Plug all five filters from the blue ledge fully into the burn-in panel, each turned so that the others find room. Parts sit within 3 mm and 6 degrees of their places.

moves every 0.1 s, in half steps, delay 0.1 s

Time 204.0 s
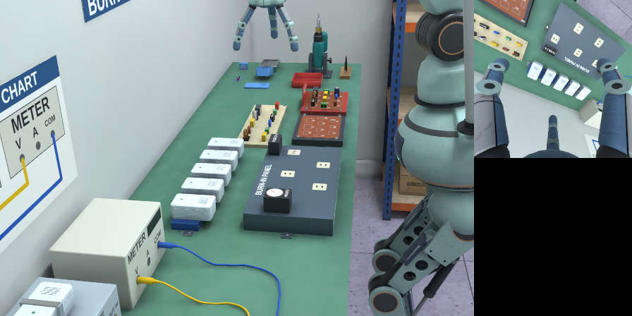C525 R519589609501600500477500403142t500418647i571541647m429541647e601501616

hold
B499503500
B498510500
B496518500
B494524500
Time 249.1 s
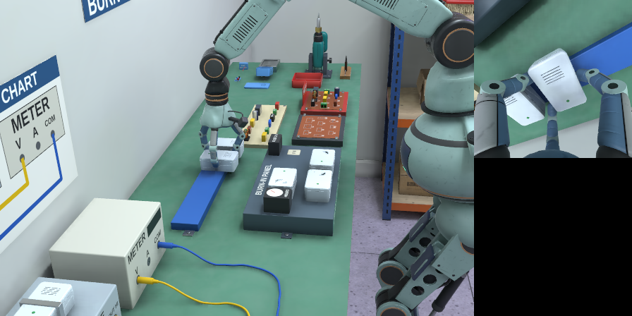C525 R484664608500600500405500468071t500460646i542524647m463520646e549543606

R511446494500508500500
R523426489500520500500
R544430481500540500500m510501498
R563452473500556498500
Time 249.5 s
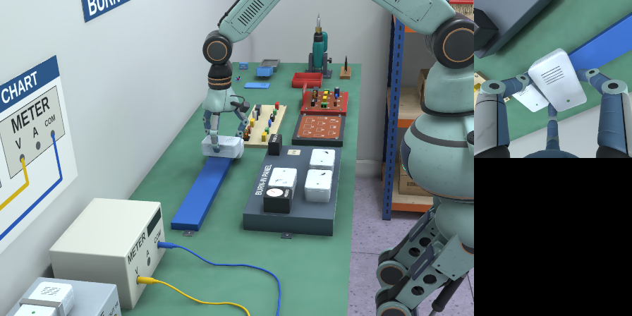C525 R488652607499600500402499479071t500460646i542524647m463520646e554535605

R576476465500568498500
R583492462500576500500t500503500
R587498461500578500500
R589500461498582500500
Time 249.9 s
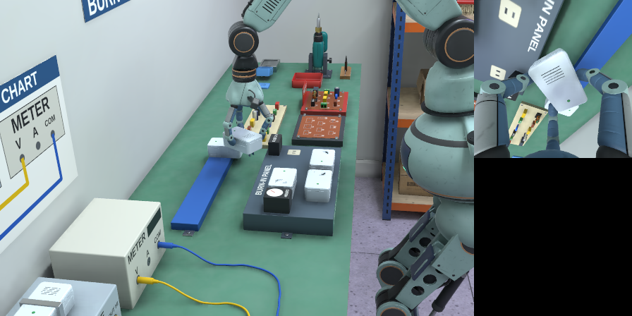C525 R505647599499600501405499531071t500460646i543524647m464521646e565523601

R589500461498582500500m509501499
R587500461500580498500
R578506464500572498500
R564512470498560500500i486494498
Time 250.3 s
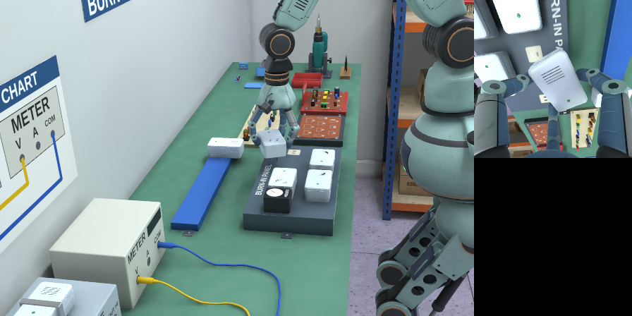C525 R524647590500600502440498580071t500460646i543524647m464521646e574514598

R545518479498544500500t500502499
R527520490500526498500
R513518494
R502512498
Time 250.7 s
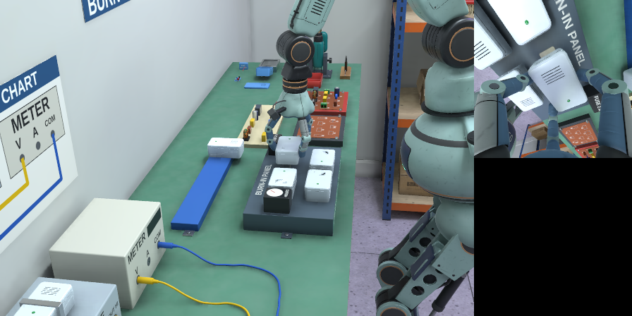C525 R533651587500600502464498593071t500460646i543524647m464521646e576513596

hold
Ri485495498
hold
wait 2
R500504498500504502500
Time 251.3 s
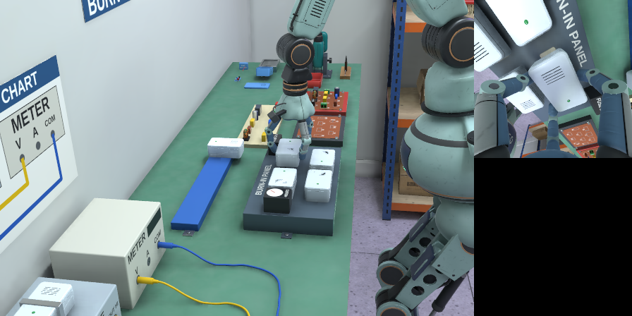C525 R533652586500600501465499594071t500460646i542524647m464521646e575514595

R501506494
R501508496500502502500
R500510498
R500510500
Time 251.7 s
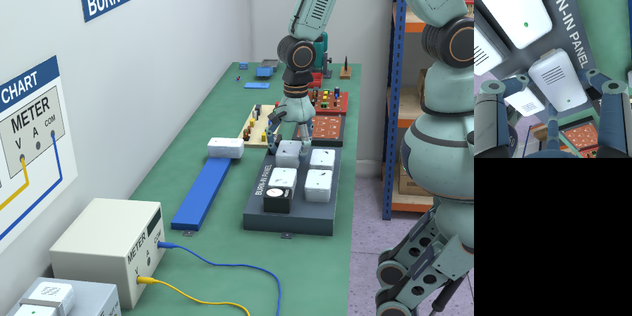C525 R533654586499600502467498594071t500460646i542524647m464521646e575514595

R500510500
R500510500
R500510500
hold
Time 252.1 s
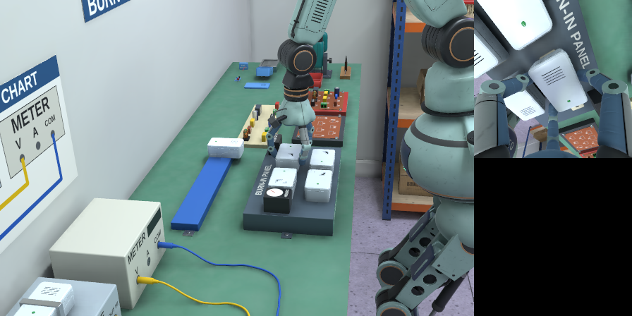C525 R533656586499600502467498594071t500460645i542525647m463521646e573516594

hold
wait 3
Rt500501500i493497499m505500499
R500500500t500501500i500500501m500500501
R500498500t500498500i502501500m498501500
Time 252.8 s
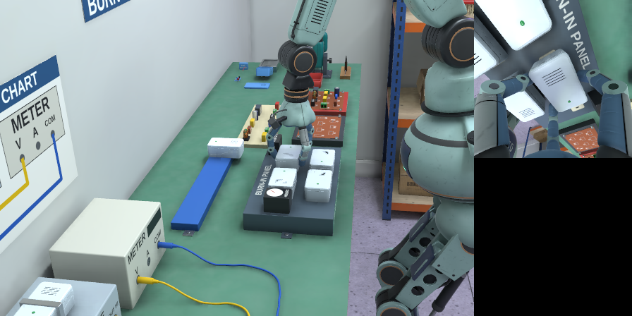C525 R533656586499600502467498594072t500461645i542525646m463522646e572516594

R500496500t500495500i503502500m496502500
R500484498t500486501i507504500m491505500
R498472500502500500500t500487501i507503500
R493466507504502501500t500491501i503501500m495503500
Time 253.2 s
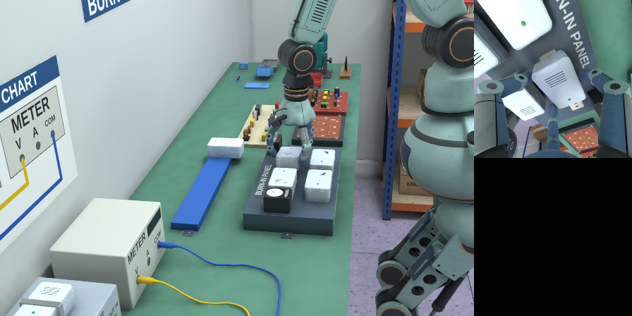C525 R533655586499600502467498594081t500455646i546528647m459524647e574515595

R484468514504502501500i498498500
R469480525
R460496532502502500500
R468514527
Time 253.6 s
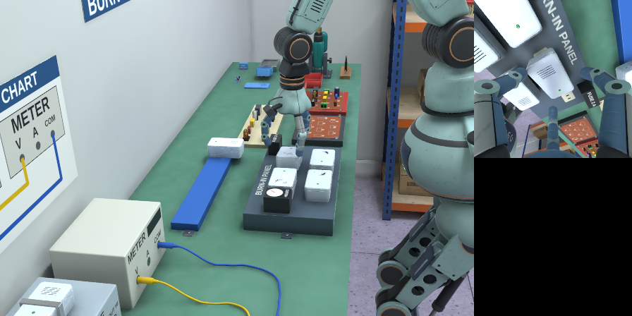C525 R531649588498600504468496594093t500446647i548529647m454527647e577513596

R480526517
R493532507
R499534504
R500532502t500504501
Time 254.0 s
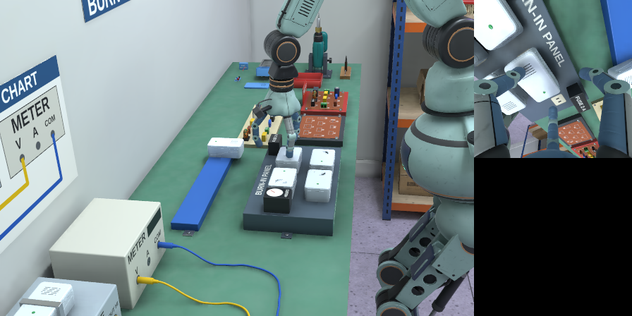C525 R525652593499600503468497595094t500443646i547528647m454527647e572516598

R500526502t500507501
hold
Rt500507502
R501522504t500508502
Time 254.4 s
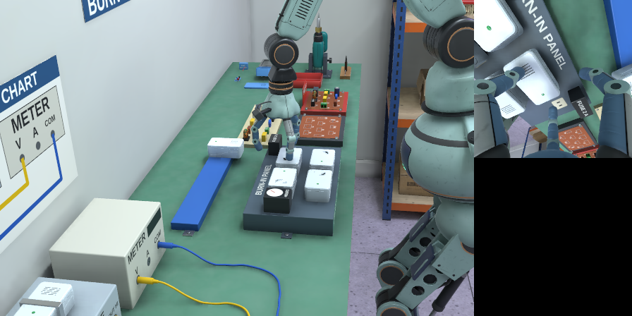C525 R525654592499600500468500595094t500443645i547528647m454527647e571517598

Rt500508502
Rt500509502
hold
R498520502t500510502
R498508502t500511502
R497494505512494502500t500512502
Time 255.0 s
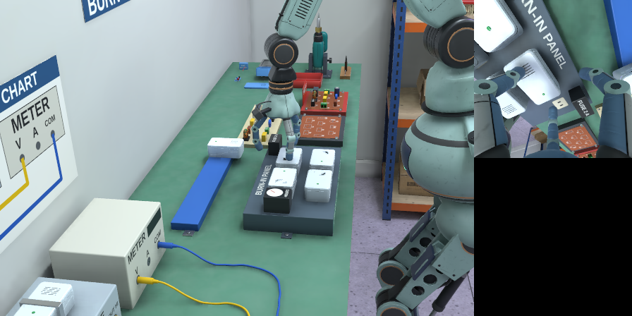C525 R525654592499600499470501595094t500443646i547528647m454527647e571517599

R488478518512484502500t500511501
R478464528508470501500t500505500
R462472542504450499500t500495499
R445488554502432498500t500493499
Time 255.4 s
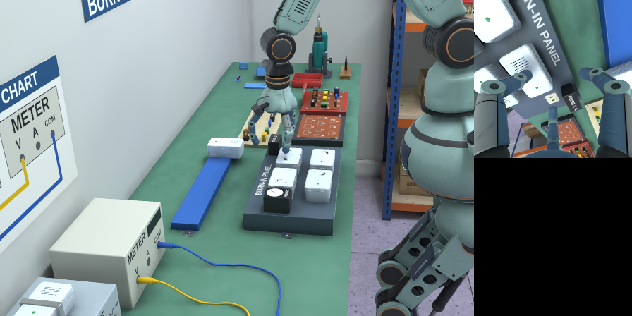C525 R522649596499600503457497590086t500454648i547528647m454527647e573515599

R436500562502422498500t500493499
R435502564500420498500
R435500566500418498500
R435502566500418498500
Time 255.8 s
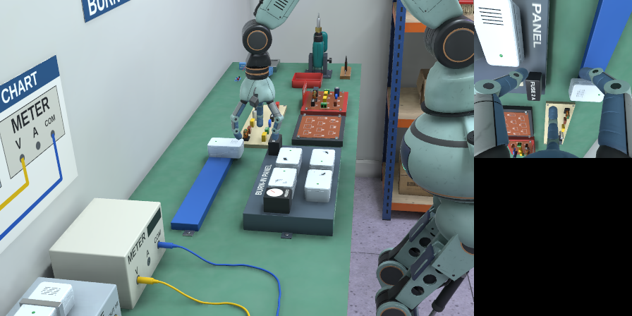C525 R509648609499600502415498553091t500447647i547528647m454527647e568520605

R435514566500418500500
R437526564500420500500
R447534552500432500500
R461536540500448500500
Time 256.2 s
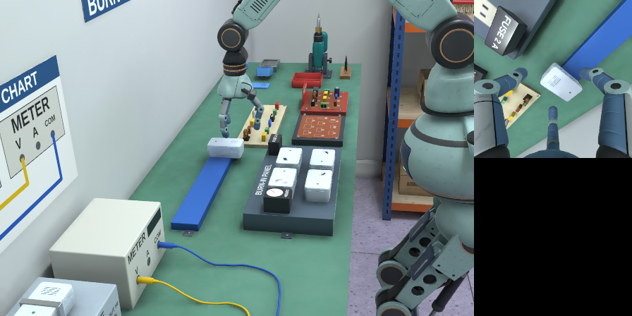C525 R495650623500600500400500495092t500446647i547528647m454527647e559530612

R477530524500468500500
R491518509500486502500
R496508503
hold
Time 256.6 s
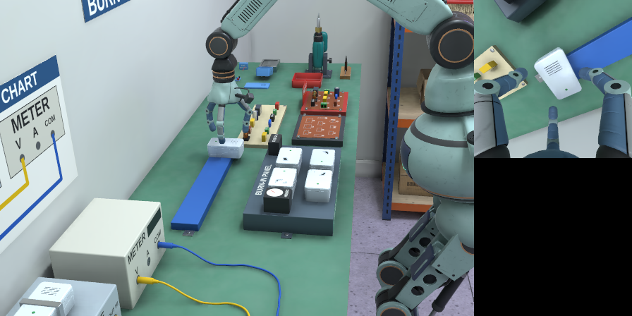C525 R489656629501600500405500469092t500446647i547528647m454527647e554537616

hold
hold
hold
R499510496
R499522496t500505500i496498500m504497500
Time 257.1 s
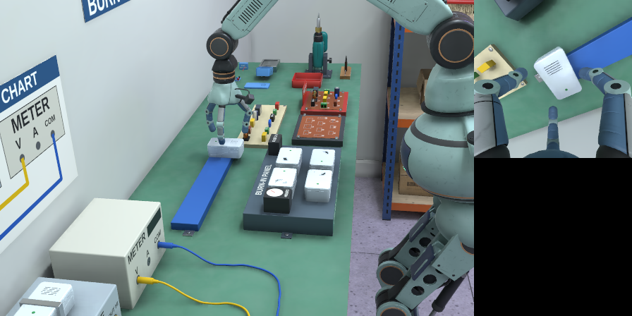C525 R489657629500600500405500468092t500446647i547528647m454527647e554537616

R500530498
R500532498i496498500m504497500
R500526500t500505500i496497500m504498500
R500518500t500505500i496497500m504498500
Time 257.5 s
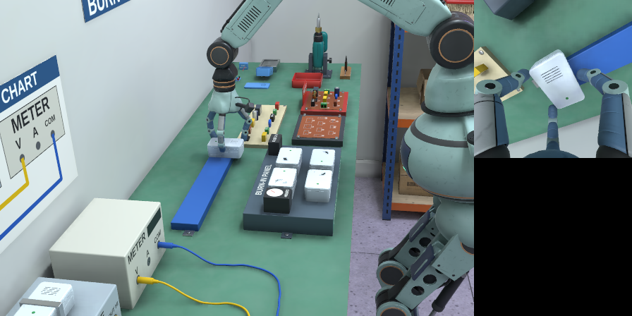C525 R489664628500600500405500468083t500451647i543526647m457524647e552540616

Rt500505500i496497500m504498500
R500502500t500499500i500500499m505498500
Rt500499500
Rm505498500
Rt500501500i499499500m501500500
Rt500505499i494497500m505497499
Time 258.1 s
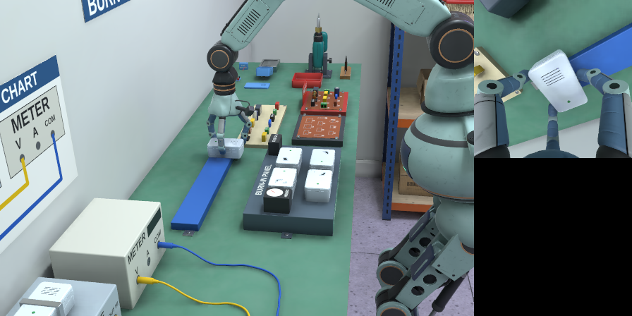C525 R489665629500600500405500468077t500453647i543525646m462522647e551542616

Rt500508499i489494499m509495498
Rt500510498i487493498m512494497
R500498500
R500484500t500509499i485492498m512496498
R502464500500502500500t500507499
